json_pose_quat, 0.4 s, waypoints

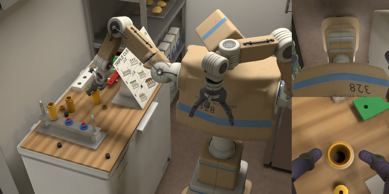R -106 -727 97, -28 -47 -84, -86 51 0, 54, tips 0 -36 146, 0 35 146. L 284 -9 434, 0 0 -100, 0 -100 0, 126, tips 0 75 146, 0 -74 147. Base. Camera 1335 195 1390, -72 -31 -63, -36 93 -5
{"right": {"position": [-0.106, -0.727, 0.097], "rotation": [0.248, 0.475, -0.833, 0.141], "gripper": 0.054, "thumb": [0.000, -0.036, 0.146], "index": [0.000, 0.035, 0.146]}, "left": {"position": [0.284, -0.009, 0.434], "rotation": [0.001, -1.000, 0.000, 0.001], "gripper": 0.126, "thumb": [0.000, 0.075, 0.146], "index": [0.000, -0.074, 0.147]}, "base": [0.000, 0.000, 0.000]}

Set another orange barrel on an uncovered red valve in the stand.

{"right": {"position": [-0.106, -0.727, 0.086], "rotation": [0.248, 0.475, -0.832, 0.142], "index": [0.000, 0.035, 0.147]}}
